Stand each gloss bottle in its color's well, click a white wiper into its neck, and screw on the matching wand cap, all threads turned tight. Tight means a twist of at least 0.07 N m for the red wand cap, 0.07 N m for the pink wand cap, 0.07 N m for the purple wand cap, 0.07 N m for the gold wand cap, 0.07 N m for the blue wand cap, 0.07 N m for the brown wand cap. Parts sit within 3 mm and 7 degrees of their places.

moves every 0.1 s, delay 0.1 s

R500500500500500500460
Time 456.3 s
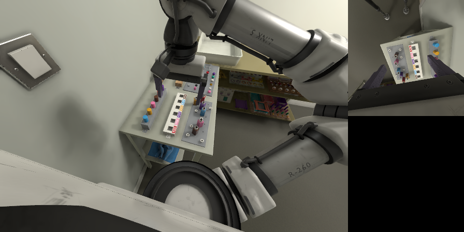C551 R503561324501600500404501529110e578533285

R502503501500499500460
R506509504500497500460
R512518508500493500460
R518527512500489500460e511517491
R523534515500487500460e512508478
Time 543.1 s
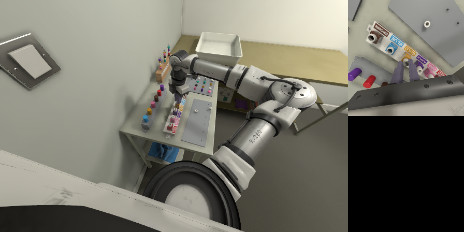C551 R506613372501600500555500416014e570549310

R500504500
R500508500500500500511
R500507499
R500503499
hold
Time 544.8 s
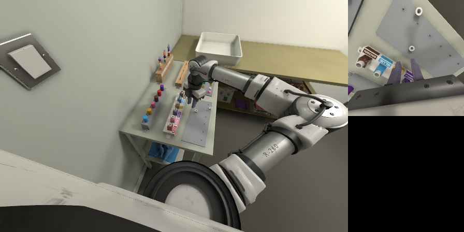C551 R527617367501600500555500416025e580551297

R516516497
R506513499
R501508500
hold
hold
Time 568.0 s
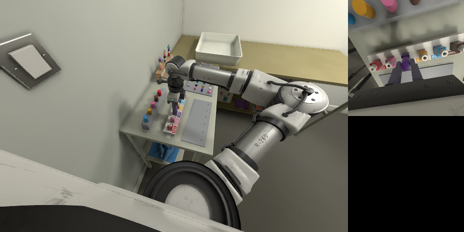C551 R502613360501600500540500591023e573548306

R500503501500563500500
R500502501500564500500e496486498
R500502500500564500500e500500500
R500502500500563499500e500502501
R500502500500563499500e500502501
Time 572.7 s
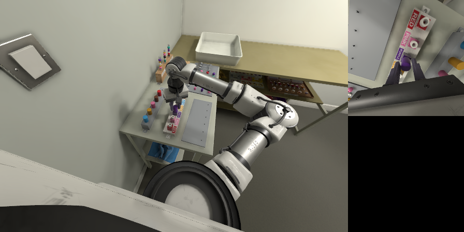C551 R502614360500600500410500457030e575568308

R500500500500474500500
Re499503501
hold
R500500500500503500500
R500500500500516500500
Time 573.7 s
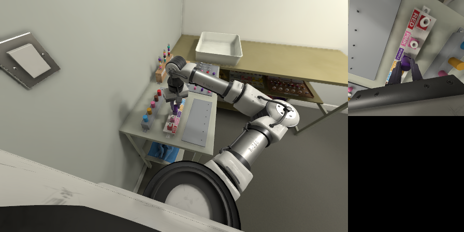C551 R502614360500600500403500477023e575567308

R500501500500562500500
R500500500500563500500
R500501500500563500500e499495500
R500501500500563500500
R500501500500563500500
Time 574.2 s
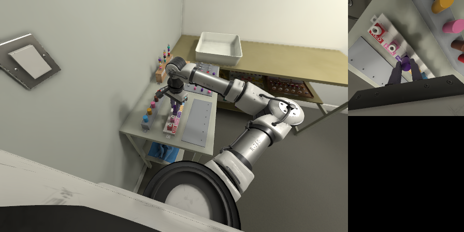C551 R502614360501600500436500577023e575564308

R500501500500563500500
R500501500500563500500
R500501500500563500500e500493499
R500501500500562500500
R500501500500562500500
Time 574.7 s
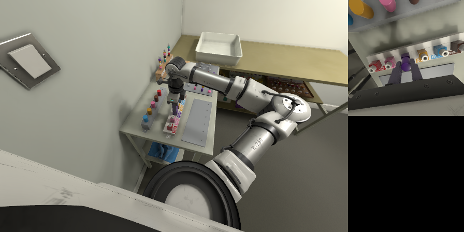C551 R502614360501600500541499591023e575559307

R500501500500563500500
R500501500500563500500
R500501500500563500500
R500501500500563500500e500492498
R500501500500563500500
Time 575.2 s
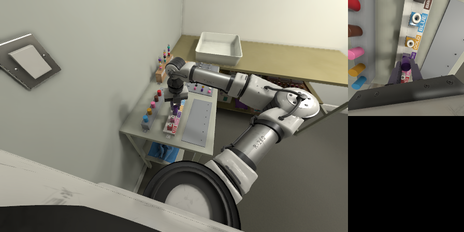C551 R502615360501600500600499503023e574553306

R500501500500563500500
R500501500500562500500
R500501500500562500500
R500501500500563500500
R500501500500562500500e497487498
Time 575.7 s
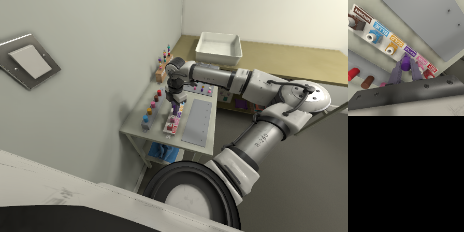C551 R502615360501600500547500412023e573547305

R500501500500554500500
R500501500500543500500
R500501500500526500500
hold
hold
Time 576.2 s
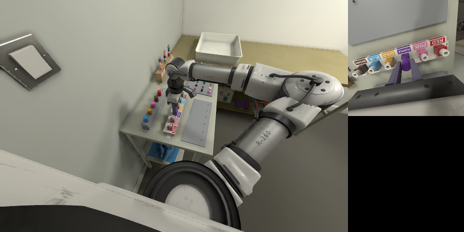C551 R502615360501600500466500406023e571541304

hold
R500501500500499500510
R500501500500499500509
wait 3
R500500500500500500500
hold
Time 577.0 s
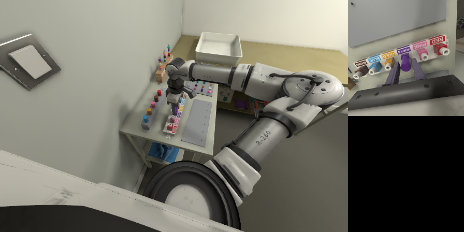C551 R502615360500600500464500407032e571541304

hold
R500500500500486500500
R500500500500471500500
R500500500500458500500
R500500501500451500500
R500500501500447500500
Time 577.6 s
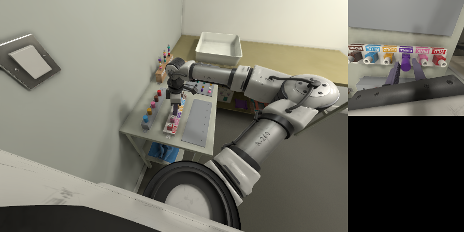C551 R502615360501600500507500400032e572543305

R500500500500446500500e504516502
R500500500500446500500
R500500500500446500500
R500500500500446500500
R499500500500446500500
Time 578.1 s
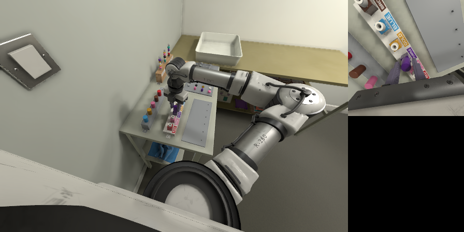C551 R502615360501600500586499449032e574550306

R500500500500446500500
R500500500500448500500
R500500500500454500500
R500500500500463501486
R500500500500478500500
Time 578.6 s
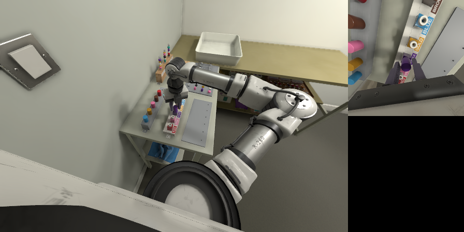C551 R502615360501600500594499534032e574555307

hold
hold
hold
hold
R500500500500502501494
R500500500500514500500
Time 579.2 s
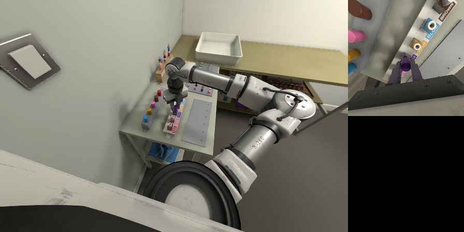C551 R502615360501600500589499546023e574556307

R500500500500528500500
R500501500500541500500e500496499
R500501500500549500500
R500501500500552500500
R500501500500553500500
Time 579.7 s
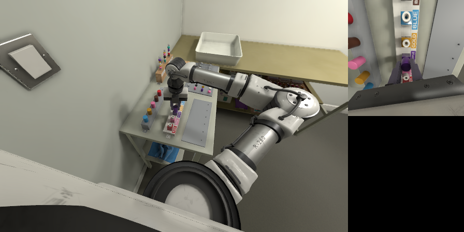C551 R502615360501600500599499485023e574554306

R500501500500554500500
R500501500500554500500e497489499
R500501500500554500500
R500501500500554500500
R500501500500554500500e497490499
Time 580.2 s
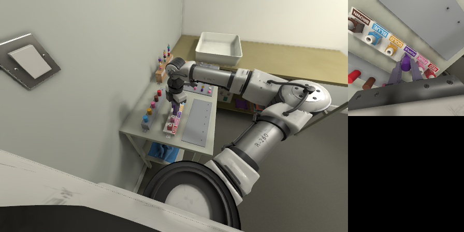C551 R502615360501600500545500411023e573548305

R500501500500552500500
R500501500500546500500
R500500500500537500500
R500500500500522500500
R500500500500509500500
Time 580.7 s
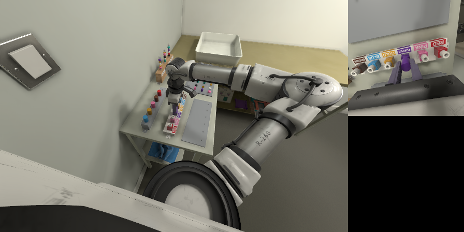C551 R502615360500600500467500405023e572542304

hold
hold
R500500500500500500510
R500500500500500500509
hold
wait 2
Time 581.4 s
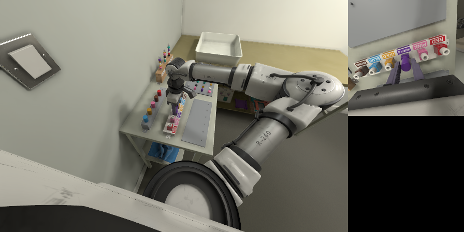C551 R502615360500600500464500407032e572541304

hold
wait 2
R500500500500486500500
R500500500500472500500
R500500500500460500500
R500500501500453500500
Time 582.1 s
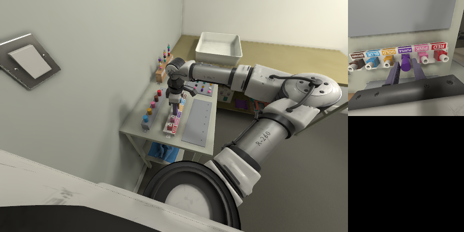C551 R502615360500600500489500401032e572542305

R500501500500450500500e503516503
R499501500500449500500
R499500500500449500500
R500499501501450500500
R500500500500456500500
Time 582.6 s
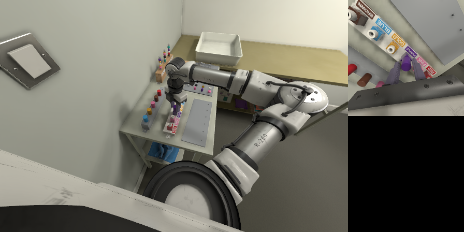C551 R502615360501600500570499429032e573549306

R500500500500464500484
R500500500500479500500
hold
R500500500500499500500
hold
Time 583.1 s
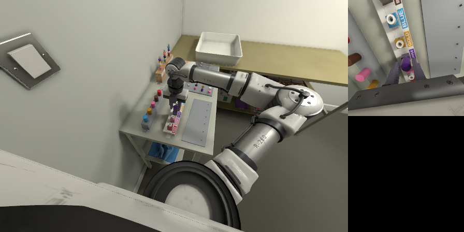C551 R502615360501600500593499464032e574552306

hold
hold
hold
R500500500500502500500
R500500500500513500500
R500500500500527500500
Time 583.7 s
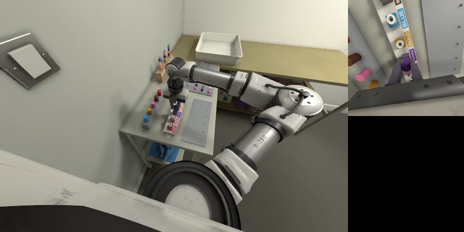C551 R502615360500600500593500464023e574552306

R500500500500539500500e499494499
R500500500500547500500
R500500500500551500500
R500500500500552500500
R500501500500553500500
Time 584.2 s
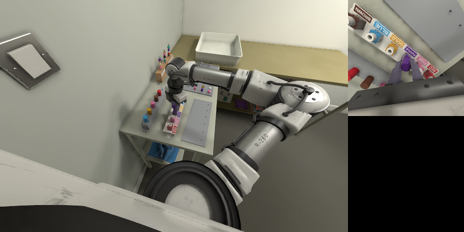C551 R502615360501600500550500414024e573548305

R500501500500552500500e497490499
R500501500500546500500
R500500500500538500500
R500500500500523500500
hold
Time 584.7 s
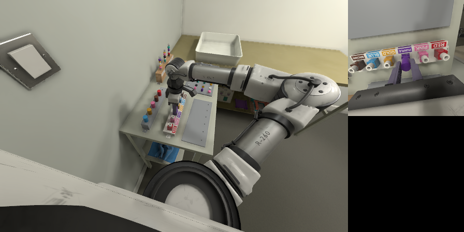C551 R502615360501600500473500404024e572542305

hold
hold
R500500500500502500510
R500500500500502500509
hold
hold
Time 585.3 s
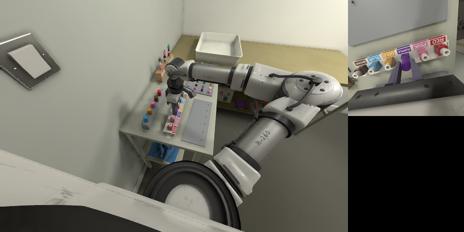C551 R502615360501600500466500406031e571541305

hold
hold
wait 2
R500497500500493500500
R500494500500483500500
R500489500500469500500
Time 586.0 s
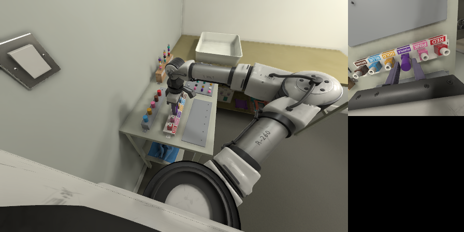C551 R502615360501600500468500405032e571541305

R498485501500457500500
R492481502500450500500
R485481504500447500500
R478484506500446500500e488511520
R473489508500445500500
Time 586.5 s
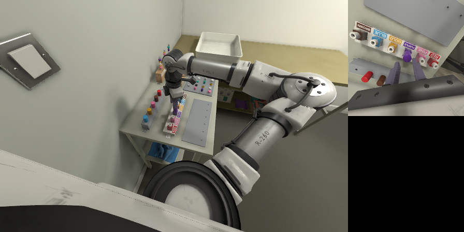C551 R499607361501600500540500409032e571543307

R470494509500445500500
R469496509500446500500
R469497508500446500500
R469498508500446500500
R472500508500446500500
